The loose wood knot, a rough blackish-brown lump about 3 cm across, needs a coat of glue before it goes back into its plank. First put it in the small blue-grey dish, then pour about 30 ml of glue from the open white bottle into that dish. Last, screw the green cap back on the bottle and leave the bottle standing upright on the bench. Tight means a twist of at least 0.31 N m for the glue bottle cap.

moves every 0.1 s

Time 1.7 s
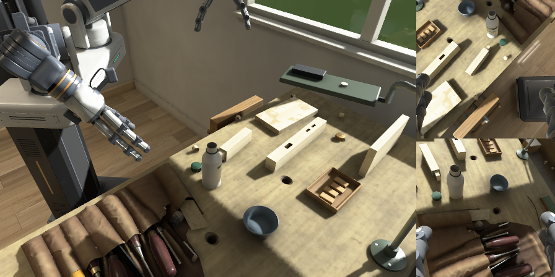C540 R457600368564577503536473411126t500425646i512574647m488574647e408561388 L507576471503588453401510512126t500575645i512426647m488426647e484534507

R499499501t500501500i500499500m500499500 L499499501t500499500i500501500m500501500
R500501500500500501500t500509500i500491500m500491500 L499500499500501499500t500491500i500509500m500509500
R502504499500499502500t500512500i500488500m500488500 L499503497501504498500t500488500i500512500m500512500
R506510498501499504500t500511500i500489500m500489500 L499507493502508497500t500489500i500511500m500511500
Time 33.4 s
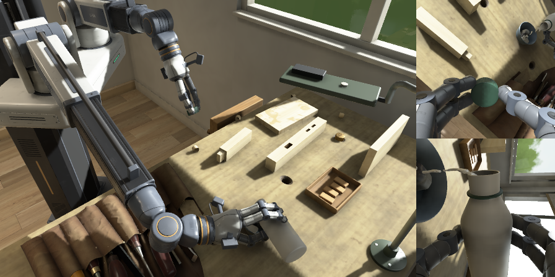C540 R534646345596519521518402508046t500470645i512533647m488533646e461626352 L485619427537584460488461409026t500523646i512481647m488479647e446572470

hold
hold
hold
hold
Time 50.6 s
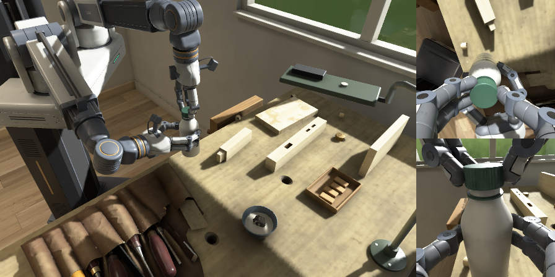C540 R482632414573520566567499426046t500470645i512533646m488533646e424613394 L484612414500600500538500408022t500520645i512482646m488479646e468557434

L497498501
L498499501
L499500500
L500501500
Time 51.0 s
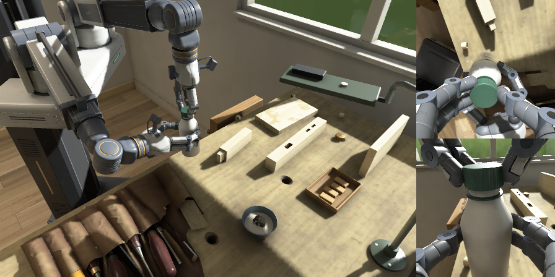C540 R482632415573519566567499426046t500470645i512533646m488533646e423613394 L483612414500600500538500408022t500520645i512483646m488479646e468557434

L500501501
hold
L499501501
L498500502
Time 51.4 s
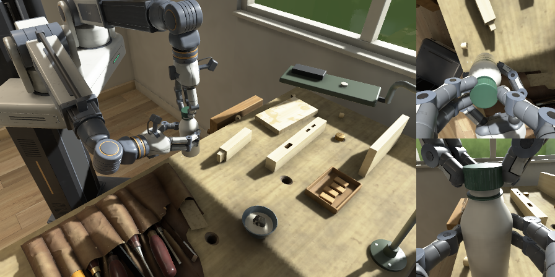C540 R482633415573520566567499426046t500470645i512533646m488533646e423613394 L483613415500600500538500408022t500520645i512483646m488479646e468558434

L497500502
L499500501
L500501500
hold
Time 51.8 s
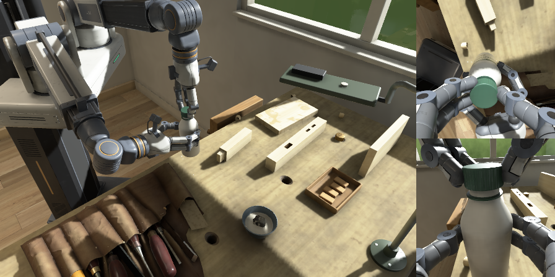C540 R482633415573519566567499426046t500470645i512533646m488533646e423613394 L483613415500600500538500408022t500520645i512483646m488479646e468558434

L500502501
hold
L499502502
L498501503
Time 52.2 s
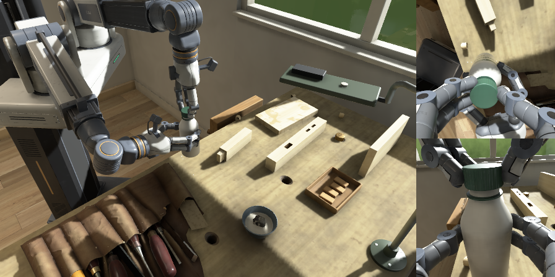C540 R482633415573520566567499426046t500470645i512533646m488533646e424613394 L483613415500600500538500408022t500520645i512483646m488479646e468558434

L499500502
hold
L499502501
hold
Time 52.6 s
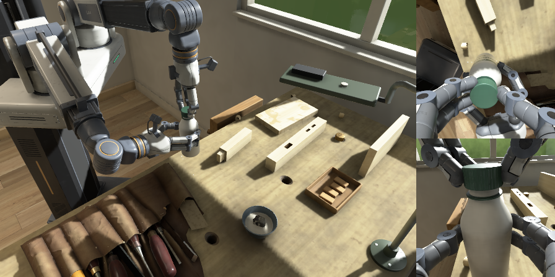C540 R482633415573520566567499426046t500470645i512532646m488533646e423613394 L483613415500600499538499408022t500520645i512483646m488479646e468558434

L499503501
L499502502
L499500503
hold
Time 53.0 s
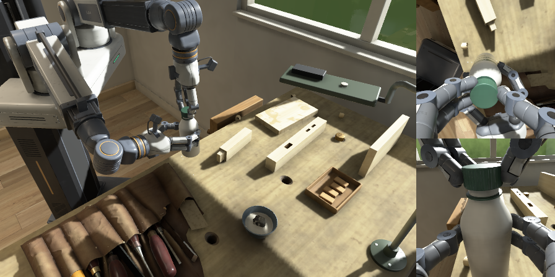C540 R482633415573520566567499426046t500469645i512532646m488533646e423613394 L483613415500600499538499408022t500520645i512483646m488480646e467558435

L499502502
hold
hold
hold
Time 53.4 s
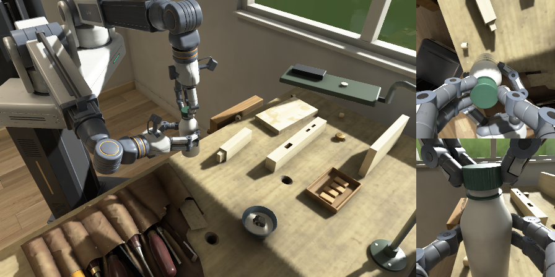C540 R482633415573520566567499426046t500469645i512532646m488533646e423613394 L483613415500600499538499408022t500520645i512483646m488480646e467558435

L500501503
L500500503
hold
L499502501
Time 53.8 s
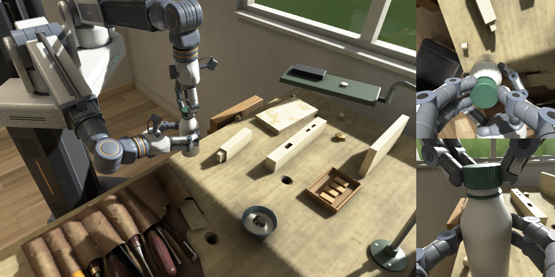C540 R482633415573520566567498426046t500469645i512532646m488533646e423613394 L484613415500600499538499408022t500520645i512483646m488480646e468558435

hold
hold
L499502502
L501501503
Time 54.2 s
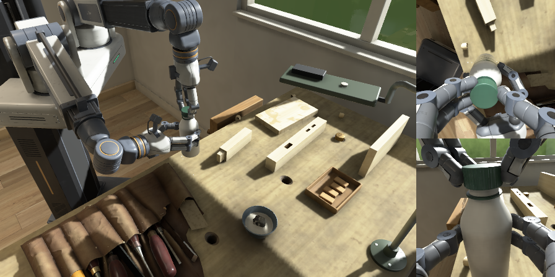C540 R482633415573520566567499426046t500469645i512532646m488533646e423613394 L483613415500600499538499408022t500520645i512483646m488480646e468558435

L501500503
L499501502
hold
L499502501
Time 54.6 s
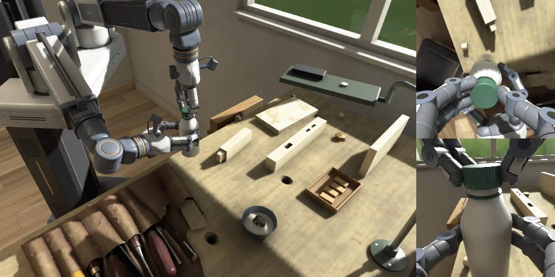C540 R482633415573520566567499426046t500469645i512532646m488533646e424613394 L484613415500600499538499408022t500520645i512483646m488480646e468558435

hold
L499502502
L500501502
L501500501
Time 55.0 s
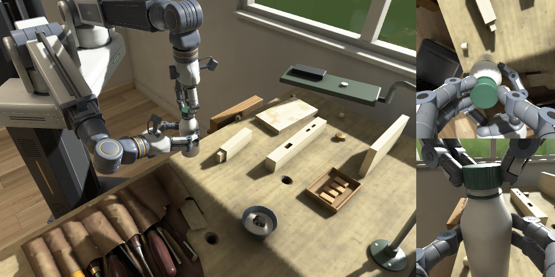C540 R482633415573520566567499426046t500470645i512532646m488533646e423613394 L484613415500600499538499408022t500520645i512483646m488479646e468558435

L502500502
L501500501
L501499500
hold
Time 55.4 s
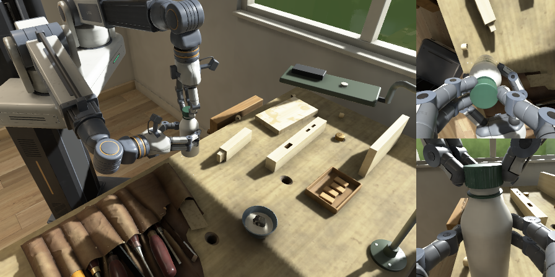C540 R482633415573520566567499426046t500470645i512533646m488533646e424612394 L484612415500600499538499408022t500520645i512483646m488479646e468557435

L500499500
L500498500
L500499499
L500501500
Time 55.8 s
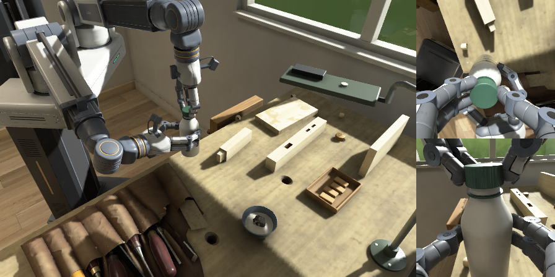C540 R482632414573520566567499426046t500470645i512533646m488533646e424612394 L484612415500600500538500408022t500520645i512483646m488479646e468557434

L501502501
L500501502
L500502502
hold
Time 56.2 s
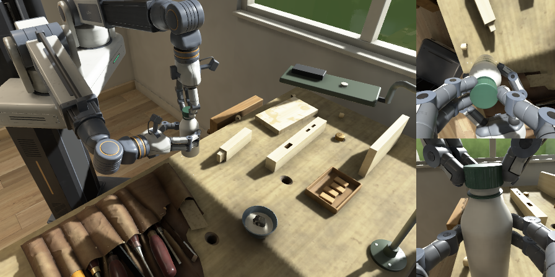C540 R482633415573520566567499426046t500470645i512533646m488533646e424613394 L484613415500600500538500408022t500520645i512483646m488479646e468558434

L500502501
L500502501
hold
L499502502
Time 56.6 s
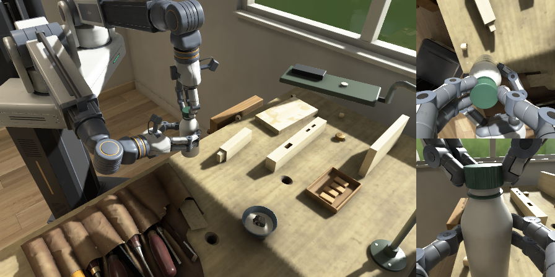C540 R482633415573520566567499426046t500470645i512533646m488533646e424613394 L484613415500600500538500408022t500520645i512483646m488479646e468558434

hold
hold
L500501501
L501501501499499499500m500529488
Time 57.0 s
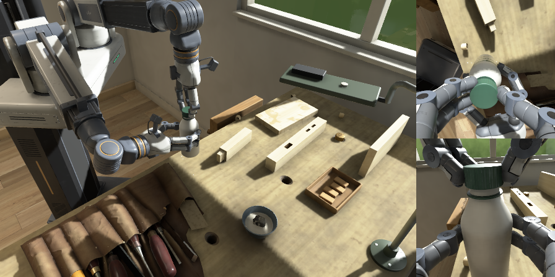C540 R482633415573520566567499426046t500470645i512533646m488533646e424613394 L484613415500600499538499408022t500520645i512483646m488479646e468558435

L500501499
L500500498499500500500
hold
L499499500
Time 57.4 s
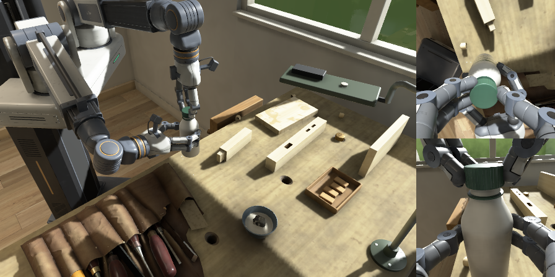C540 R482633414573520566567499426046t500470645i512533646m488533646e424613394 L484613414500600499539499408022t500520645i512483646m488479646e468558434

L499499500
hold
L500501501
hold
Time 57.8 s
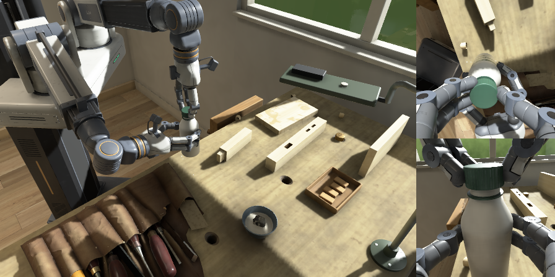C540 R482632414573519566567499426046t500470645i512533646m488533646e424613394 L484612414500600499539499408022t500520645i512483646m488479646e468557434

L499502501
hold
L499500499
L498500499
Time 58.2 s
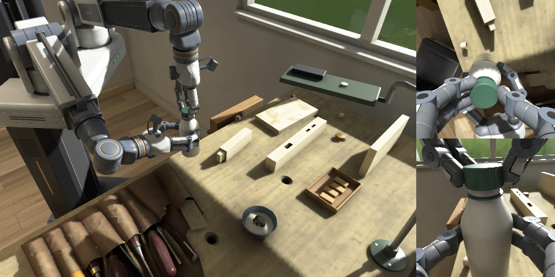C540 R482633414573519566567499426046t500470645i512533646m488533646e424613394 L484613414500600499539499408022t500520645i512483646m488479646e468558434

hold
L497499501
L499499501
L499500500
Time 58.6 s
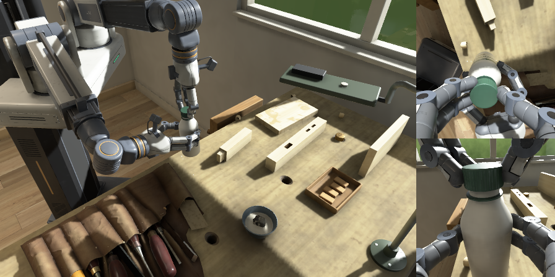C540 R482632415573519566567499426046t500470645i512533646m488533646e423613394 L483612414500600499539499408022t500520645i512483646m488479646e467557434

L500501500
L499502501
hold
hold
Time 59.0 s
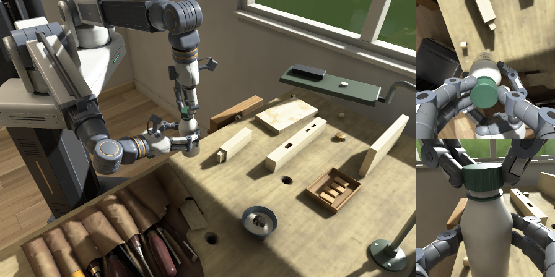C540 R482633415573519566567499426046t500470645i512533646m488533646e423613394 L483613414500600499539499408022t500520645i512483646m488479646e468558434

L497500501
hold
L497499502
L498498503
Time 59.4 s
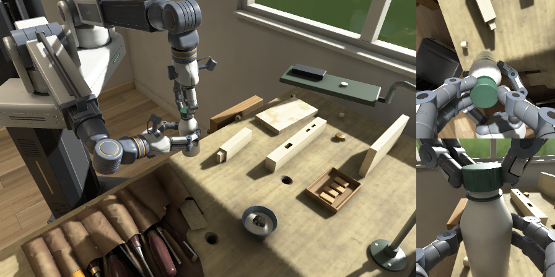C540 R482632415573519566568499426046t500469645i512532646m488533646e423613394 L483612415500600499539499408022t500520645i512483646m488479646e467557434

L498499502
L498499502
L499499503
L498500503
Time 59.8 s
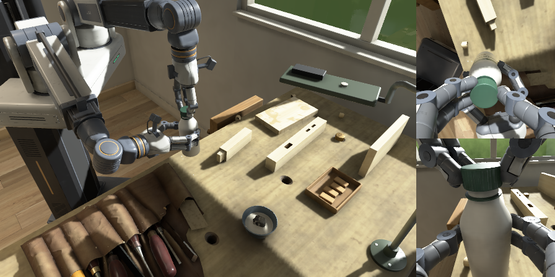C540 R482632415573519566568498426046t500469645i512532646m488533646e423613394 L483612415500600499539499408022t500520645i512483646m488479646e467557435

L498501502
hold
Rt500534487i500473492m500472492 L499501502
L499502502
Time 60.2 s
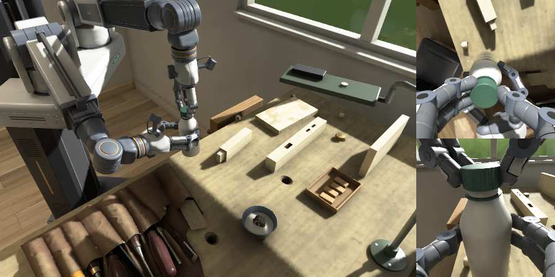C540 R482632415573519566568498426046t500469645i512532646m488533646e423613394 L483612415501600499539499408022t500520645i512483646m488480646e467558435

hold
L499502501
L499502501
L499502502
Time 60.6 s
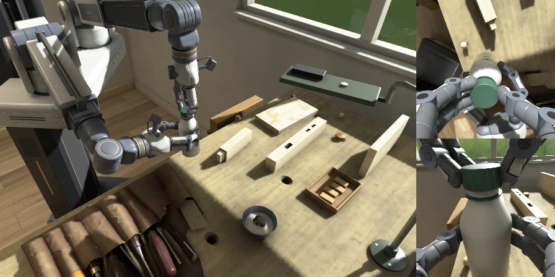C540 R482633415573520566568498426046t500469645i512532646m488533646e423613394 L483613415500600499539499408022t500520645i512483646m488479646e467558435

L499501503
hold
L499501501
hold
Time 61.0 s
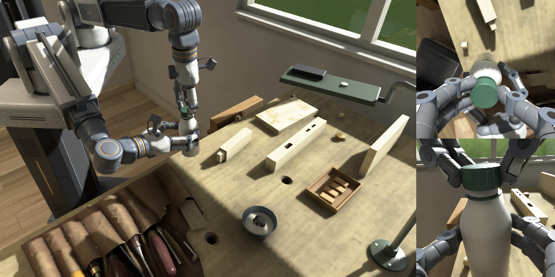C540 R482633415573520566568498426046t500469645i512532646m488533646e423613394 L483613415500600499539499408022t500520645i512483646m488479646e467558435

hold
L499502502
L499501503
L499500504
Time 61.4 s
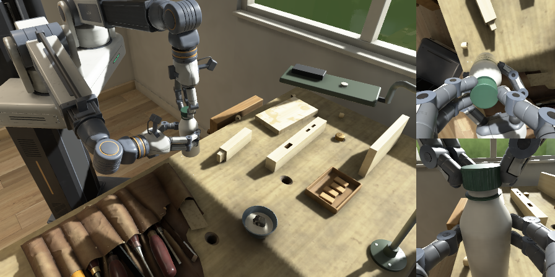C540 R482633415573520566568498426046t500469645i512532646m488533646e423613394 L483613415500600499539499408022t500520645i512483646m488479646e467558435

L500500502
L500501501
L499502501
L499503502
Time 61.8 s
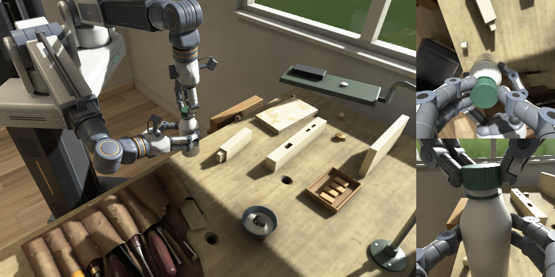C540 R482633415573520566567498426046t500469645i512532646m488533646e423613394 L483613415500600499539499408022t500520645i512483646m488479646e467558435

hold
L500502503
L500500503
L500501502
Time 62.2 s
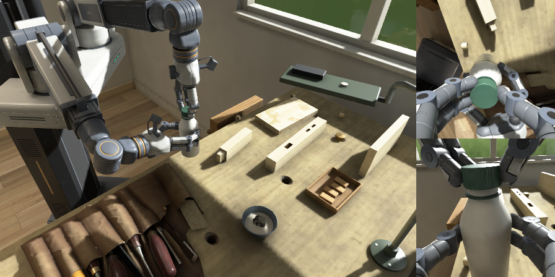C540 R482633415573520566567498426046t500469645i512532646m488533646e423613394 L483613416500600499539499408022t500520645i512483646m488479646e468558436

hold
hold
hold
hold
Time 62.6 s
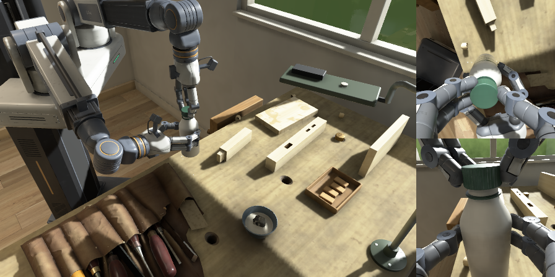C540 R482633415573520566567499426046t500469645i512532646m488533646e424613394 L484613415500600499539499408022t500520645i512483646m488479646e468558435

L500501503
L501500503
L501500503
L501499503
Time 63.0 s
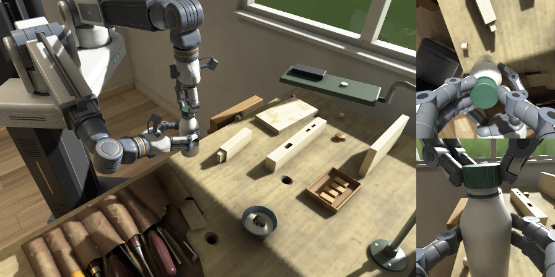C540 R482633415573520566567499426046t500469645i512532646m488533646e424613394 L484613416500600499539499408022t500520645i512483646m488479646e468558436

hold
L501500502
hold
L500500502
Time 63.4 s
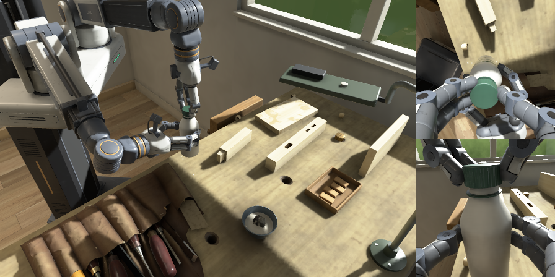C540 R482633415573520566567499426046t500469645i512532646m488533646e424612394 L484612416500600499539499408022t500520645i512483646m488479646e468557436

L500500502500503499500
L500501502500513499500
L499501501500526499500
L499501501500541499500
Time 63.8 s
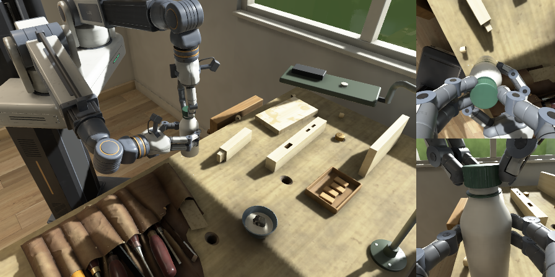C540 R482633415573520566567499426046t500469645i512532646m488533646e424612394 L484613416501600499521499402022t500520645i512483646m488479646e468558436

L499501501500552499500
L499501501500557499500
L499501502500558499500
L498501502500557499500
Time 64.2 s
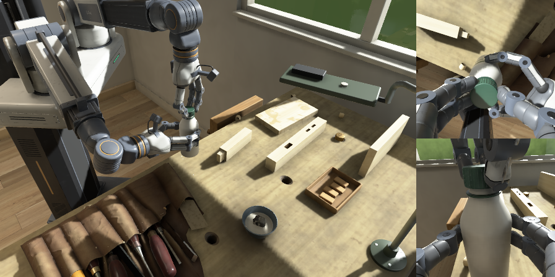C540 R482633415573520566567499426046t500469645i512532646m488533646e423612394 L484613415501600498447499415022t500520645i512483646m488479646e468558436

L498501502501557499500
L498501502501558499500
L499501503501558499500
L499501503500558500500
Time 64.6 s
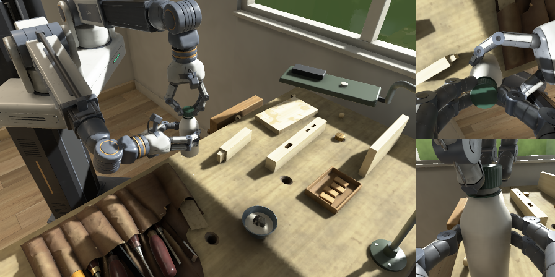C540 R482633415573520566567499426046t500469645i512532646m488532646e423612394 L483613415501600499402501481022t500520645i512483646m488479646e467558435

L499501503500557500500
L499501504500557499500
L499501504501558499500
L499501504501558499500
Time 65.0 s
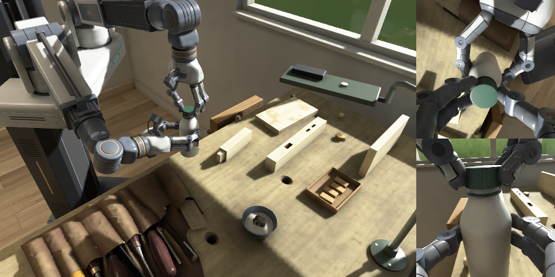C540 R482633415573520566567499426046t500469645i512532646m488532646e424612394 L483613416501600498419502559022t500520645i512483646m488479646e467558436

L499502503501558499500
L500502504501557500500
L500501504501556500500
L501501504501552500500
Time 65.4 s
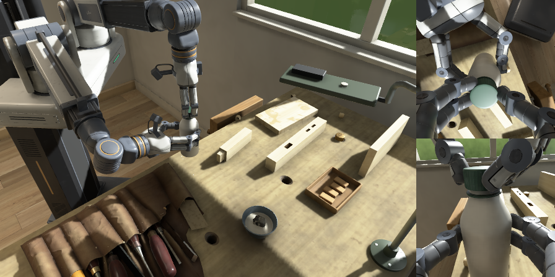C540 R482633415572520566567499426046t500469645i512532646m488532646e424612394 L483613416501600498487502599022t500520645i512483646m488479646e467558437

L501501504501547499500
L501501504501539499500
L501501503501532499500
L501501503501526499500
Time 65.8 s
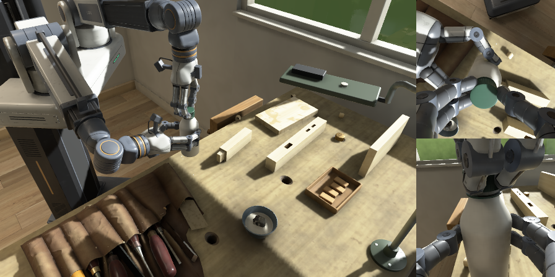C540 R482633415573520566567499426046t500469645i512532646m488532646e424613394 L483613416501600497543502590022t500520645i512483646m488479646e467558437

L501501503501522499500
L501501503501520500500
L502501503501520500500
L502501503501520499500
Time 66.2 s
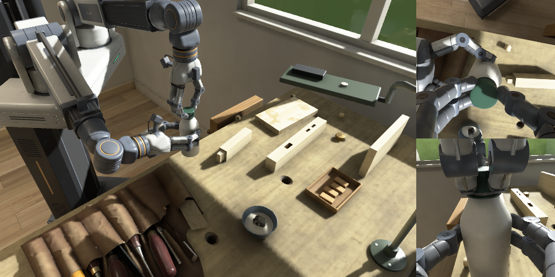C540 R482633415573520566567499426046t500469645i512532646m488532646e424613394 L483613416500600497568502573022t500520645i512483646m488479646e467558437

L501501503501520499500
L501501503501520499500
L501501503501520499500
L501501503501520499500
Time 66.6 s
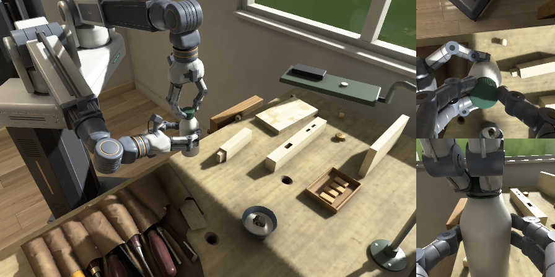C540 R483633415573520565567499426046t500469645i512532646m488532646e423613395 L483613416500600498586501552022t500520645i512482646m488479646e467558437

L501501503501518499500
L501501503501514499500
R499498501500500500500 L499499501500494500500
hold
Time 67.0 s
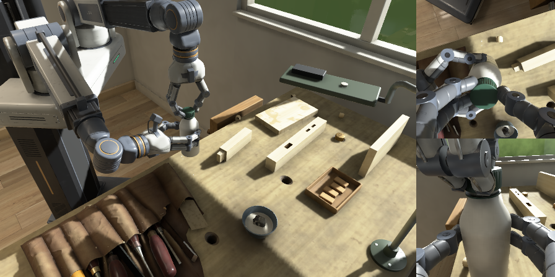C540 R483633415574520565566499425046t500469645i512532646m488532646e423612395 L483613416500600498591501542022t500520645i512483646m488479646e468558437

hold
L500499502
hold
L500499502500508499500
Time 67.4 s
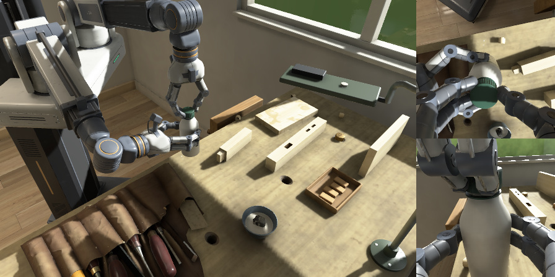C540 R483633415574520565566499425046t500469645i512532646m488532646e423612395 L483613416500600498589501546022t500520645i512483646m488479646e467558437

L500499502500520499500
Rt500535485 L500499501500522499500
L500499501500513500500
L500499501500505500500
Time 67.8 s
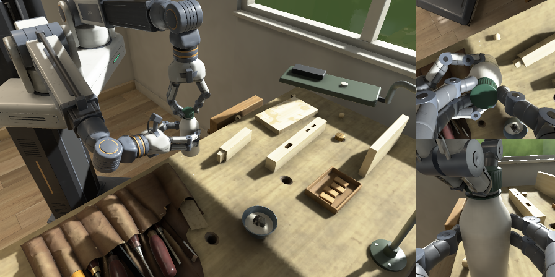C540 R483633415574520564566499425046t500469645i512532646m488532646e423612395 L483613416500600497597501525022t500520645i512483646m488479646e468558437

hold
hold
Lt500484494i500513496m500516495
Lt500501500i500501500m500501500
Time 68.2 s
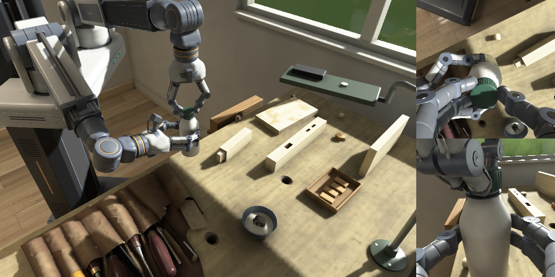C540 R483633415574520564565499424046t500469645i512532646m488532646e423612395 L483613416500600497597501525022t500520645i512482646m488479646e468558437

Lt500501500i500499500m500499500
R499498501 Lt500502500i500498500m500497500
Lt500503500i500497500m500497500
Lt500508500i500491500m500493500
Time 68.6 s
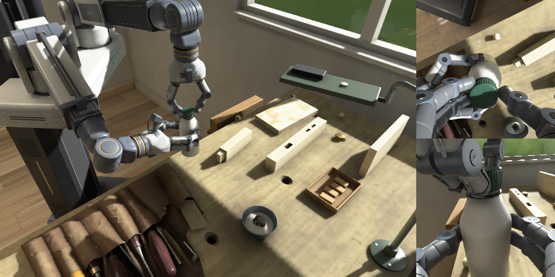C540 R483633415573520565566499425046t500469645i512532646m488532646e423612395 L484613416500600497597501524029t500524645i512479647m488476647e468558437

Lt500509500i500488499m500492499
Lt500506500i500491500m500494500
Li500496500m500498500
hold
